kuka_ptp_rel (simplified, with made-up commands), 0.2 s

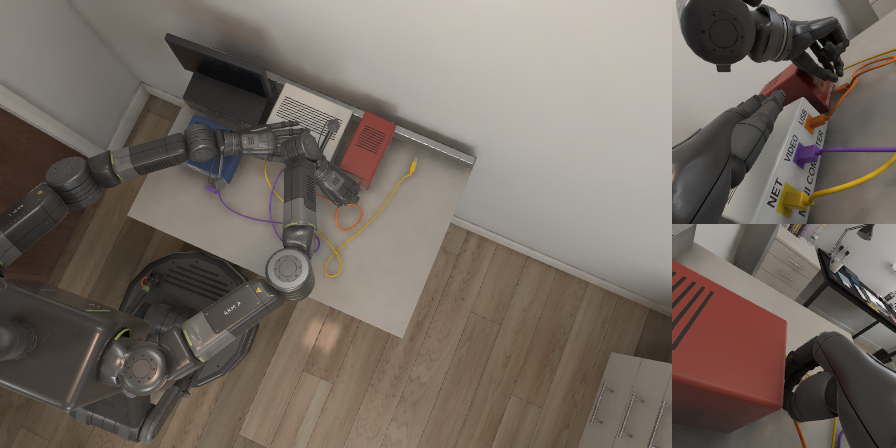R joints 85 39 -101 61 -122 102 -48, 548 -452 49, 1 -13 -99, -30 -95 12, 0, tips 15 43 123, 24 53 125, 6 53 125, -10 40 62, -21 40 56. L joints 67 -11 -70 47 69 -29 -21, 583 -249 68, 26 -34 -91, -38 83 -42, 29, tips 55 -104 75, 26 -143 97, 4 -153 102, -18 -145 97, -40 -123 85. Torso joints 314. Base. Camera 271 -523 1363, 14 5 -99, 35 -94 0

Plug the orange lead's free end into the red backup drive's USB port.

R: PTP_REL {A1 -0.09, A2 0.19, A3 0.18, A4 -0.04, A5 0.20, A6 -0.17, A7 0.07}
R: GRIP(11.3)
R: SET_thumb({thumb_x 0.1, thumb_y -9.4, thumb_z -0.5})
R: SET_index({index_x -0.3, index_y 9.2, index_z -0.1})
R: SET_middle({middle_x -0.1, middle_y 9.2, middle_z -0.2})
R: SET_ring({ring_x 0.1, ring_y 0.3, ring_z -1.6})
R: SET_little({little_x -0.3, little_y 0.3, little_z -1.4})
L: GRIP(29.6)
